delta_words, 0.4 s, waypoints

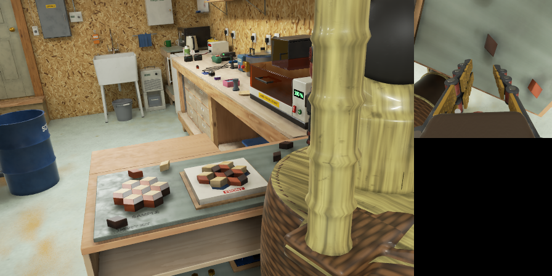R 297 411 917, -1 100 0, 71 1 70, 38. Base. Camera 499, -3 35 94, 100 7 0

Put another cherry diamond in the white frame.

R right 134 down 12 away 31 cw 15 tipright 1 B500500500
